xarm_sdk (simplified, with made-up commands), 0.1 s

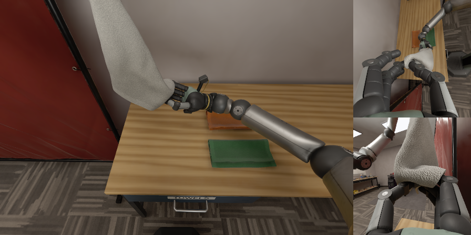R 511 46 1113, -24 90 36, 96 27 -3, 1, tips 0 -3 140, 23 25 147, 0 16 143, -23 21 147. L 527 179 1447, 24 -66 -71, -93 4 -36, 0, tips 0 1 141, 23 -33 147, 0 -14 148, -23 -24 147. Base. Head 0 49. Camera 133 1 1445, 66 0 -75, 0 -100 0
right.set_servo_cartesian([510.7, 46.0, 1112.9, -4.4, -68.6, -70.3])
right.set_gripper_position(6)
right.move_thumb(0.0, -2.8, 140.3)
right.move_index(23.0, 24.7, 146.7)
right.move_middle(0.0, 15.8, 142.9)
right.move_ring(-23.0, 21.4, 146.9)
left.set_servo_cartesian([527.1, 179.2, 1447.0, -153.3, -37.5, -109.5])
left.set_gripper_position(0)
left.move_thumb(0.0, 1.1, 140.8)
left.move_index(23.0, -32.6, 147.0)
left.move_middle(0.0, -14.1, 148.2)
left.move_ring(-23.0, -24.4, 146.6)
base.move(0.0, 0.0, 0.0)
head.move(0.1, 48.7)

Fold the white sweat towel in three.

right.set_servo_cartesian([511.1, 35.8, 1126.9, -6.8, -76.4, -70.0])
right.set_gripper_position(3)
right.move_thumb(0.0, 6.3, 134.5)
right.move_index(23.0, 24.8, 146.8)
right.move_middle(0.0, 4.6, 138.8)
right.move_ring(-23.0, 21.3, 147.0)
left.set_servo_cartesian([527.4, 197.5, 1424.5, -153.7, -39.8, -109.3])
left.move_thumb(0.0, -9.4, 134.9)
left.move_index(23.0, -32.9, 147.0)
left.move_middle(0.0, 3.0, 141.4)
left.move_ring(-23.0, -24.5, 146.5)
base.move(0.0, -0.1, 0.0)
head.move(0.1, 48.8)
